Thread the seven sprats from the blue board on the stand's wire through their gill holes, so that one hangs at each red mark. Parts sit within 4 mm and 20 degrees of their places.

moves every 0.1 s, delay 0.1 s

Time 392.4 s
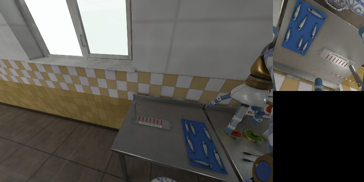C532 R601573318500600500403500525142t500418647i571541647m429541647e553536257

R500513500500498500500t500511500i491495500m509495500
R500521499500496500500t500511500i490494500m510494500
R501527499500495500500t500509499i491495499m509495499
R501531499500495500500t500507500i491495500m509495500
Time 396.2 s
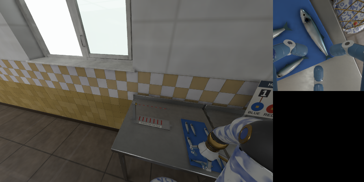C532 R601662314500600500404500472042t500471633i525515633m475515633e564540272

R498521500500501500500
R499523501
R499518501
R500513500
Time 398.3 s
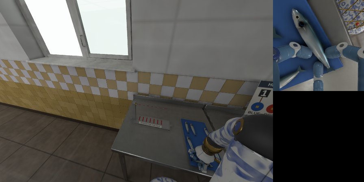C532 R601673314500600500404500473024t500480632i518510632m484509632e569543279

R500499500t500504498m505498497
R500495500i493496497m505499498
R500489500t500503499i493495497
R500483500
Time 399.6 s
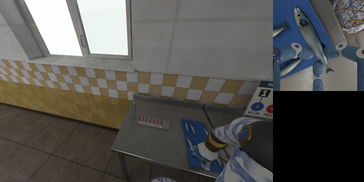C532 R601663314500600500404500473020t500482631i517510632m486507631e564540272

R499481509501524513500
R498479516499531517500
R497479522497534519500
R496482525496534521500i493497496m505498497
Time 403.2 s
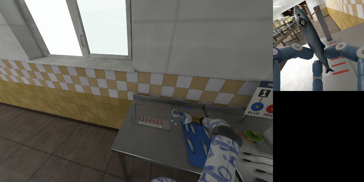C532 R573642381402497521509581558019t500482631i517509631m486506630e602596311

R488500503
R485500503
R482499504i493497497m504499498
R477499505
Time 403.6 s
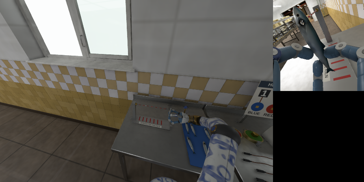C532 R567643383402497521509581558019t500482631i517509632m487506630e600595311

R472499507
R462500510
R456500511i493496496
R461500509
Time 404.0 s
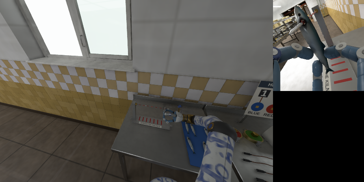C532 R555642386402497520509581558019t500482631i517509632m486506630e596592314

R473500506
R487499503
R495499501m505500498
hold
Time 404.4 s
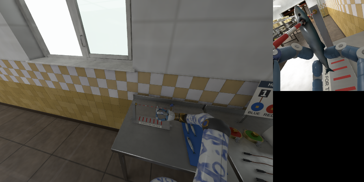C532 R543643389402497520509581558019t500482631i517509632m486506630e592590316

Rm505501498
R499500500
R491500502
R481501504
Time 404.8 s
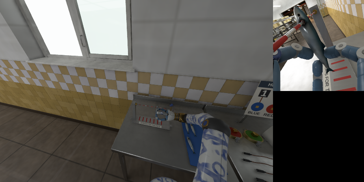C532 R543643389402497521509581558019t500482631i517509632m487506630e592590316

R475501506
R472500506
R465499508
R457499510
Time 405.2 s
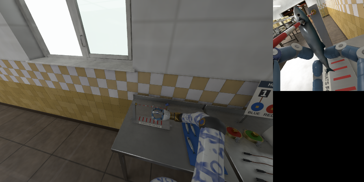C532 R533643391402497520509581557019t500482631i517509632m487506630e588589318

R452500512
R454500511e477501511
R463500508
R475499506
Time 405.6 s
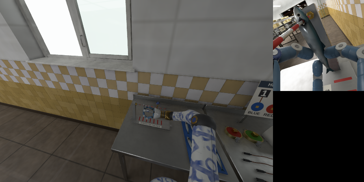C532 R515643395402497520509581558019t500482631i517509632m487506630e580589322

R488499503
R496500501
R499500500501500500500
hold
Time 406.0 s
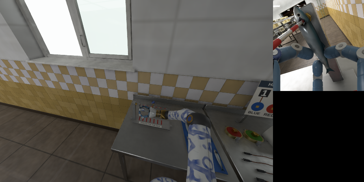C532 R508642397402497520509581557019t500482631i517509632m487506630e577589324

hold
R501500500
R501501500t500502499i495496497m504501498
R501501500t500501499i498499499m501500499
Rt500499500i500501500m499500500
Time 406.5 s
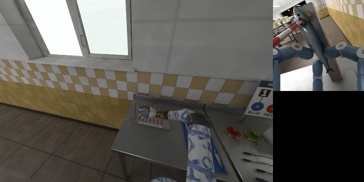C532 R508643397402497520509581558019t500482631i518509632m487506630e577590324

Rt500498500i501501500m499501500
Rt500498500i501501500m498502500
Rt500497500i502501500m498502500
Rt500494500i504503499m493505500
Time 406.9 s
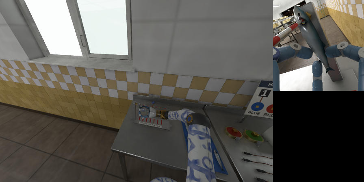C532 R508643397402497520509581558023t500480631i520511632m485507630e577590324

Rt500494501i505503500m493506501
Ri503502500m494505502
Rt500498501
R502500499t500498500m497502501
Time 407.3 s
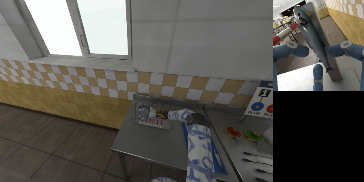C532 R508643397402497520509581558036t500474632i524513632m478512632e577590324

R512500497t500497500i501501500
R524500494m498502500
R539500491
R548500488
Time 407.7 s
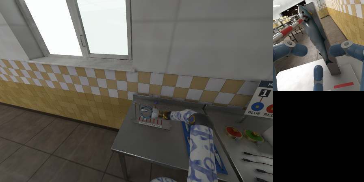C532 R515643395402497520510581558041t500471632i524514632m476514632e579589323

R552500487
R552501487
R553501487
R553500487
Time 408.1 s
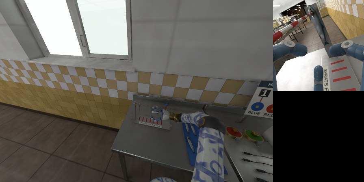C532 R536643390402497521510581558042t500471632i525514632m475515632e588589318

R553500487
R552501487499499499500
R554501487497499495500
R555499486494500490500e510496490
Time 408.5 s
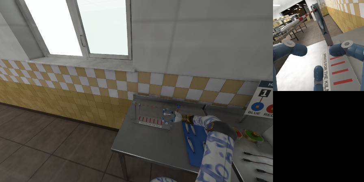C532 R559644385402499520511581557042t500471632i525514632m475515632e597592313

R553498482490501483500e504482488
R549498476487501477500e498471486
R544498468485502474500
R538499462485503474500
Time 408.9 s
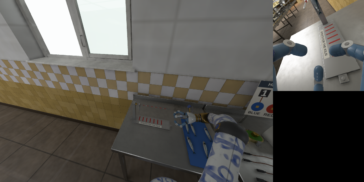C532 R581644376406527520533583545042t500471632i525514632m475515632e599586308

R531500458486504474500
R527503457486504473500
R522505457486505472500
R518507458486506472500
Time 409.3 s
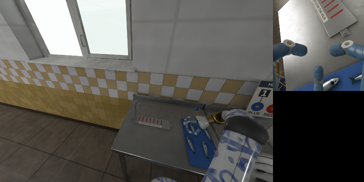C532 R594646359424562517564572525042t500471632i525514632m475515632e593568300

R515509461487507472500
R513512464488507472500
R509515469489507472500
R506518474490508472500
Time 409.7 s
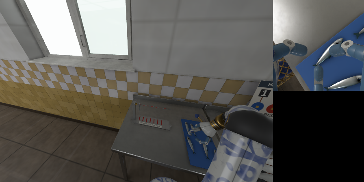C532 R601651342454588510589545507042t500471632i525514632m475515632e579553292

R503519482491509472500
R501519488492508473500
R499516494494506479500
R498512499497504485500
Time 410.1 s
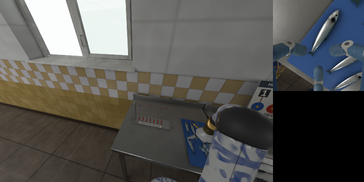C532 R604660335490599502599510492042t500471632i525514632m475515632e566547288

R499506500498502492500
R499502500
hold
hold
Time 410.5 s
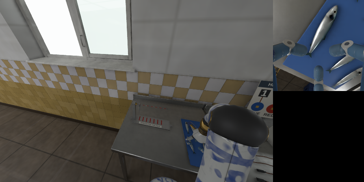C532 R604662335500600500599500489042t500471632i525514632m475515632e562546289

R500513502
R500525504500501500500
R500526503
R500519501
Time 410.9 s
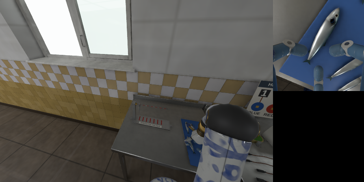C532 R603669336500600499599500488042t500471632i525514632m475515632e563548292

R500512500
R500508500
R500504500
Rt500500501i501501501m500500501
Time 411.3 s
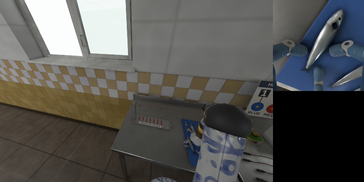C532 R604673336500600500599500488042t500471632i525514632m475515632e565551296

Rt500506501i497498501m503498501
hold
hold
Ri496498501m504498501
Rt500503501m504498501
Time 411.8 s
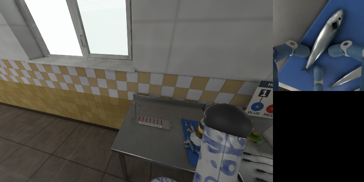C532 R604673336500600500599500488036t500475632i523513632m477514632e565551296

Rt500503500i496498500
Rt500503500i496498500m504498500
Rt500503500i496498500m504497500
Rt500503500i496498500
Rm504498500
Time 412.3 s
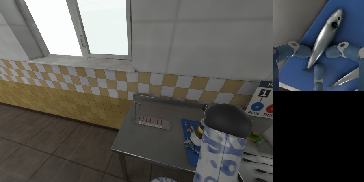C532 R604673336500600500599500488029t500478632i519511632m480512632e565551296

Rt500503501i496498501m504498501
Rt500498501i501500501
Rt500498500m501499500
Rt500501499i498498499m502499499
Rt500504498i495497497m504498497
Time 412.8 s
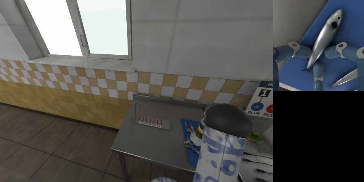C532 R604673336500600500599500488025t500478632i517510632m483510632e565551296

Rt500506498i493496497m506497497
R500501500
R500496500
R501490500m502497499
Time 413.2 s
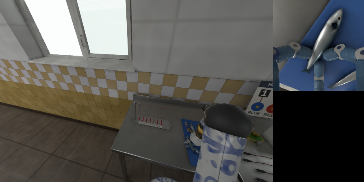C532 R603673336500600500599500488019t500480631i513509631m487509630e565551295

R500483500t500506498i497496498
R500480500
R500479500
R500485499500500500500i498494498m502496499
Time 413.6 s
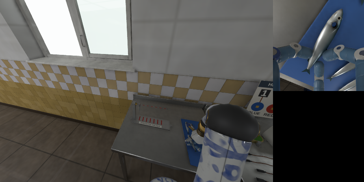C532 R604666336500600500599500488018t500480632i512510631m487509630e563548292

R500492500
hold
R500500500
hold
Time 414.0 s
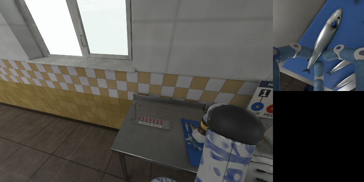C532 R604663336500600500599500488018t500480632i512509631m487509631e562547290

R500496500501498502500
R500490502502494506500
R499483506505489513500
R497477512508484519500i499493497m501495498
R494475519510481522500
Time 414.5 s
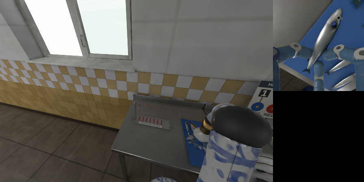C532 R603659337491600503600509497018t500480632i512509631m487509631e565546288

R491477524512479523500
R489481527515480523500
R489484529517481523500
R488486530518482522500
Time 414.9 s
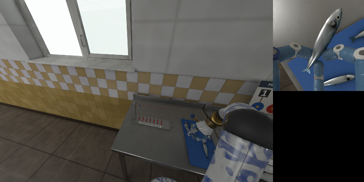C532 R598650346459590512589537528018t500480632i513508631m487508631e575550289

R488489530519483522500i499494498m500496499
R487491530521485522500
R486492530523486521500
R485493531524488521500
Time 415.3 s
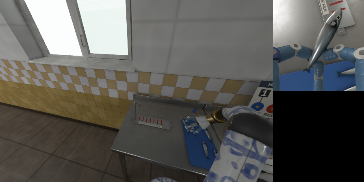C532 R593644359431569519565549558018t500480632i513508631m487508631e588560294

R484494531525489521500
R483495531526491520500
R482496531526493520500
R482498528526495520500
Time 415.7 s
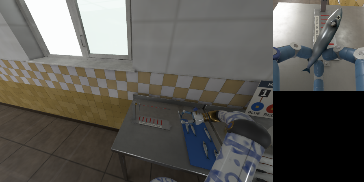C532 R585640372411539525540539583018t500480632i513508631m487508631e599574300

R483500524526497519500
R485501517523498516500
R487502511517499512500
R492502506510500508500
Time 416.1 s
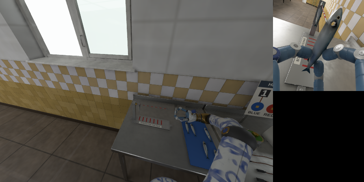C532 R578638382404506527528515595018t500480632i513508631m487508631e605590305

R496500502
R499500500501501501500
hold
hold
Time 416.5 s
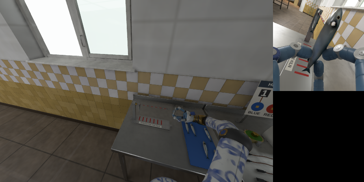C532 R576639384404497527527508596018t500480632i513508631m487508631e606595306

R496506501
R491510503
R488508503
R488503503
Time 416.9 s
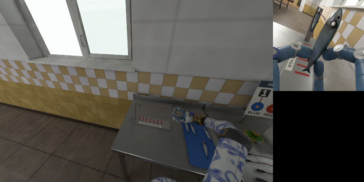C532 R574641384404497528527508596018t500480632i513508631m487508631e606596306

R489500502
R488500503t500506496m500495499
R486500504
R482500504
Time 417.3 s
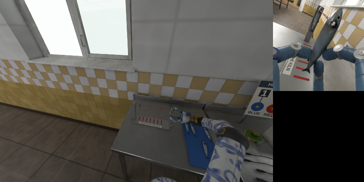C532 R570642385404497528527509596018t500480632i513508631m486508631e605595307

R478499505
R474500506
R467500508
R459500510e483492511
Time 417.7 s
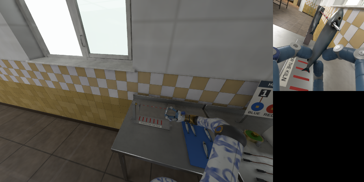C532 R561642388404497528527509596018t500480632i512508631m486508632e602593309

R454499511
R453500511
R454500511
R455500511
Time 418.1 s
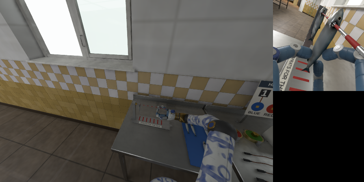C532 R542642392404497527527509596018t500480632i512508631m486508632e595590314

R454499511
R456499510
R465499508
R476500505
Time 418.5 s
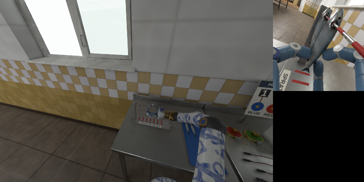C532 R523642397404497527527509596018t500480632i513508631m486508632e588589318

R488500503
hold
hold
hold
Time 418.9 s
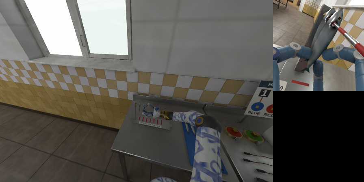C532 R517642398404497528527509596018t500480632i513508631m486508632e585590320

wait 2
R500499499t500505498i500497499m501497499
Rt500502499i500499499m500499499
Rt500499500i501500500m499500500
R500500500t500499500i501500500m499500500
